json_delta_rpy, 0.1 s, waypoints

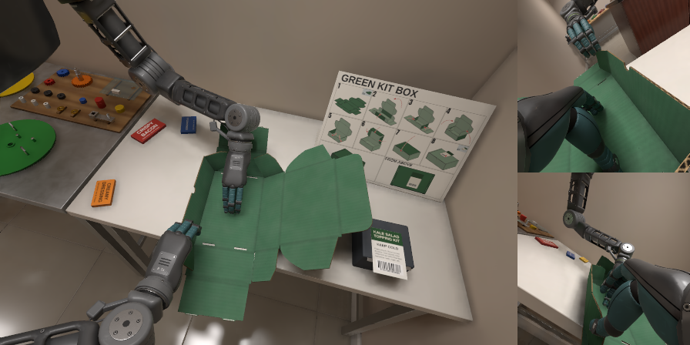R 429 -131 876, -1 53 -85, -2 85 53, 48, tips 16 15 124, 21 78 125, 4 78 125, -13 79 122. L 482 71 814, 2 -5 -100, -13 99 -5, 96, tips 15 15 121, 21 -104 125, 4 -105 125, -12 -105 121. Base. Camera 617 -319 1455, -10 60 -79, 97 24 7

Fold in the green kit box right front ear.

{"right": {"position": {"x": 50.2, "y": 33.4, "z": 5.9}, "rotation": {"roll": 0.6, "pitch": 0.2, "yaw": -3.3}, "grip": 0.49, "thumb": {"thumb_x": -0.9, "thumb_y": 0.3, "thumb_z": 0.0}, "index": {"index_x": 0.0, "index_y": 0.4, "index_z": 0.4}, "ring": {"ring_x": 0.0, "ring_y": -0.4, "ring_z": 0.0}}, "left": {"position": {"x": -3.1, "y": 1.7, "z": -9.4}, "rotation": {"roll": 1.4, "pitch": 0.8, "yaw": 0.2}, "thumb": {"thumb_x": -0.2, "thumb_y": -0.1, "thumb_z": -0.4}, "index": {"index_x": -0.1, "index_y": -0.2, "index_z": 0.3}, "middle": {"middle_x": -1.2, "middle_y": -0.6, "middle_z": 1.2}, "ring": {"ring_x": -0.2, "ring_y": -0.7, "ring_z": 0.2}}}
